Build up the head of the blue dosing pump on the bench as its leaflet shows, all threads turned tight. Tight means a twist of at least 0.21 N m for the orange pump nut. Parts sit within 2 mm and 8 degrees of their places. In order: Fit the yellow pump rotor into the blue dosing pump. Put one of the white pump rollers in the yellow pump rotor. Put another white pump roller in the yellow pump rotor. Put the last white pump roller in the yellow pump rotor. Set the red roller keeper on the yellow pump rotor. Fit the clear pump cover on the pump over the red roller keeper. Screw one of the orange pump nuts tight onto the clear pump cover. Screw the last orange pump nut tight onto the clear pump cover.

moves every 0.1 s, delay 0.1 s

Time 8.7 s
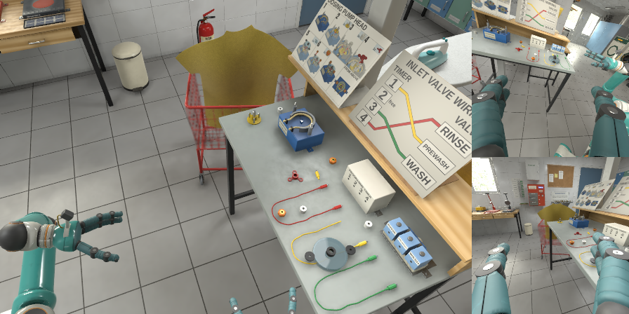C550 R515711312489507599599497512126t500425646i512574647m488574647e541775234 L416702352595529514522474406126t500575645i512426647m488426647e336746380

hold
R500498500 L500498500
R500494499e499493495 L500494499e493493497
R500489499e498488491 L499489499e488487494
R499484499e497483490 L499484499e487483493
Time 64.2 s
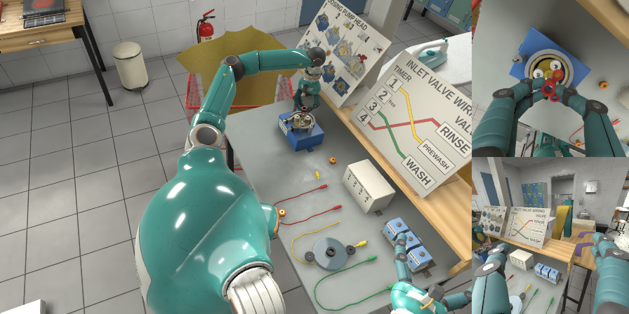C550 R597656313567507574575496433126t500425646i512574647m488574647e541715234 L569722505500600500578500438015t500516645i512484646m488484646e495669495

L500503500
L500502500
hold
hold
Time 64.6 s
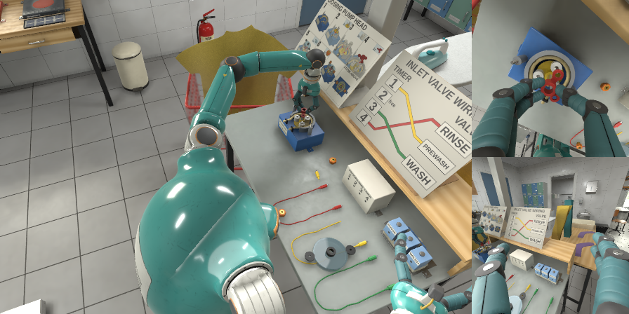C550 R597656313567507574575496433126t500425646i512574647m488574647e541715234 L569724505500600500578500438015t500516645i512484646m488484646e495670495

hold
L501503500500498500500
L501507500500496500500
L501512499
L500514499
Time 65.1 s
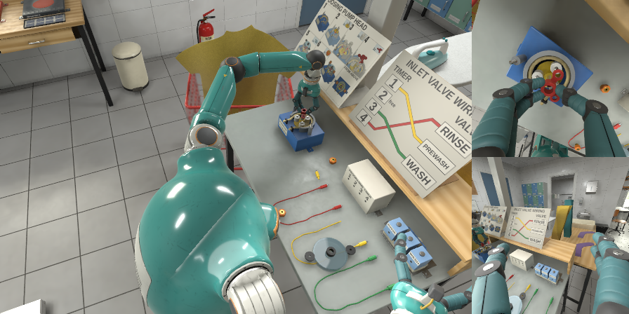C550 R597656313567507574575496433126t500425646i512574647m488574647e541715234 L569726505500600500580500440015t500516645i512484646m488484646e495670495

L500514500
L500513500
L500511500
L500508500
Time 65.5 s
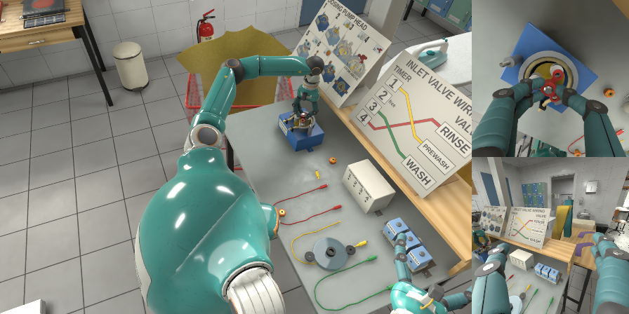C550 R597656313567507574575496433126t500425646i512574647m488574647e541715234 L569732505500600500580500441015t500516645i512484646m488484646e495673495

L500505500
L500503500
hold
hold
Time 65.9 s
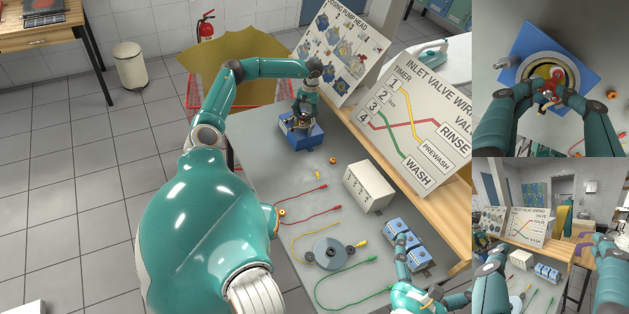C550 R597656313567507574575496433126t500425646i512574647m488574647e541715234 L569734505500600500581500441014t500516645i512484646m488484646e495673495

R502500496 L500501500t500496499i500503499m500503499
R504500491 L500500500t500501500i500500501m500500501
R506500485 Lt500502500i500499500m500498500
R507500481 L500500501t500503500i500497500m500497500
R506500483 L500499501t500504500i500496500m500496500
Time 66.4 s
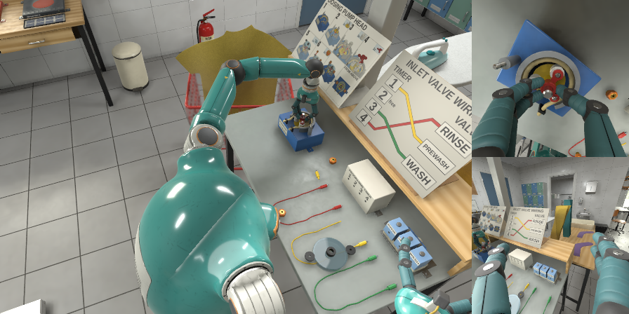C550 R599656309567507574575496434126t500425646i512574647m488574647e540717235 L569734505500600500581500441017t500517645i512483647m488483647e495673495

R504500489 L500498500t500507500i500492500m500493500
R503500495 L500496500i500491500m500493500
R502500498 L500492500t500505500i500494500m500496500
R500500499 L500483500i500498500
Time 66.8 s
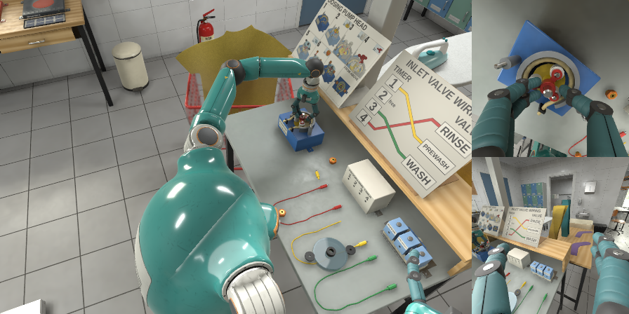C550 R601656304566507574575496434126t500425646i512574647m488574647e540718235 L569733505500600500580500441029t500523646i512476646m488477647e495673495

L500477499i500501500
R500500500 L500478491
L502484480
L503491466500498500500
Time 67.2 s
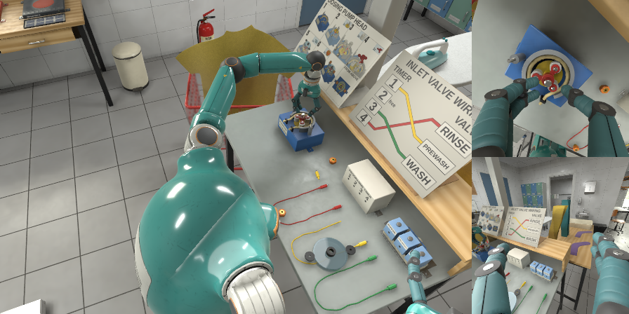C550 R601656304567507574575496434126t500425646i512574647m488574647e540718235 L569724503500600500581500441034t500526646i512475646m488475647e495670495

L503496454500497500500
L503500448500495500500
L504503446499492500500e512497496
L504504446499490500500e514497495
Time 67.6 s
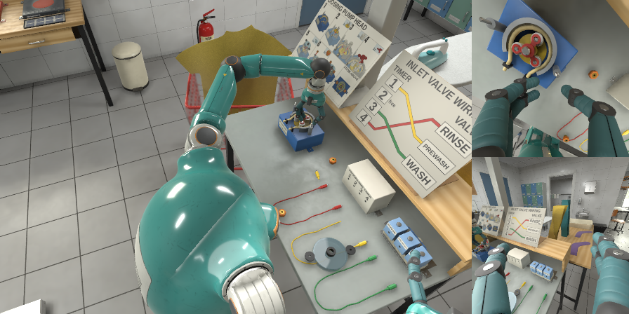C550 R601656304567507574575496434126t500425646i512574647m488574647e540718235 L570722485500600501583500445033t500526646i512475646m488475647e496669494

L504505446500489500500e518499494
L503507446500488500500
L503508445499488500500
L504507446499488500500
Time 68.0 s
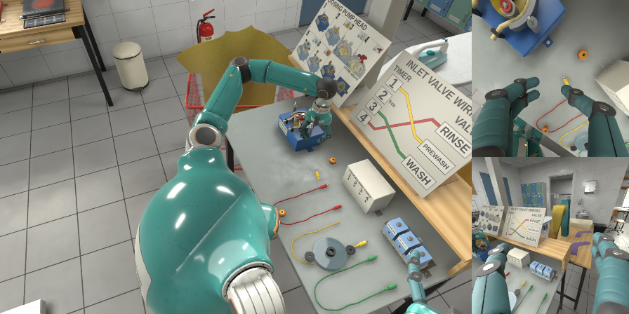C550 R601656304567507574575496434126t500425646i512574647m488574647e540718235 L572725461500600501591500459033t500526646i512475646m488475647e504669491

L504508446500488500500
L504509446500488500500
L504509447499488500500
L504509447499488500500e532501477
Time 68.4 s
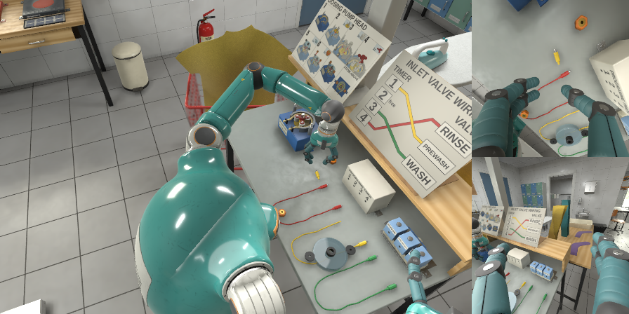C550 R601656304567507574575496434126t500425646i512574647m488574647e540718235 L573728436500600500597500476033t500526646i512475646m488475647e517670485

L504510447500488500500
L504510446500488500500
L503511446499488500500
L503511447499489500500
